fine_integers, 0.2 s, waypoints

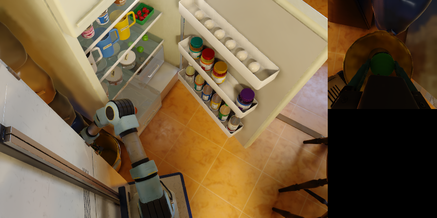R 608 224 322, 18 19 -97, 77 -64 1, 65. Camera 72 -191 1736, 44 -4 -90, -19 -98 -4
60776,22435,32189,-27302,-12870,-3719,6536

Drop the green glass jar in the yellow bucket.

60795,22449,26964,-27275,-12839,-3694,5576
